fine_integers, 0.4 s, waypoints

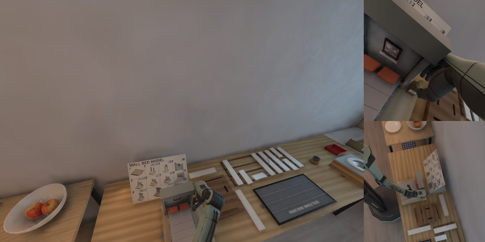R 403 -331 128, 3 -1 -100, 97 -25 3, 35, tips 19 29 148, 31 83 150, 8 83 150, -14 48 80. Base. Head -30 33. Camera 108 -44 980, 73 -41 -55, -50 -87 0
40281,-33056,12760,24670,19032,371,3549,1905,2852,14831,3082,8321,14980,814,8302,14972,-1370,4816,7955,0,0,0,-5184,5782

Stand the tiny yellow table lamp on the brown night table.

35436,-33231,16564,24763,18944,370,3588,1923,2797,14824,3055,8367,14988,815,8292,15016,-1372,4852,7892,50,0,-9,-5182,5782
